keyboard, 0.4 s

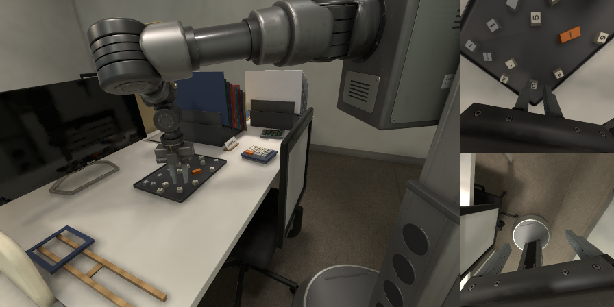R 589 150 833, 0 100 0, 100 0 7, 110. L -187 388 633, 0 100 1, 100 0 1, 24. Camera 1184, -3 43 90, 100 6 0

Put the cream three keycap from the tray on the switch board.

L> a5 f3 s5 q2
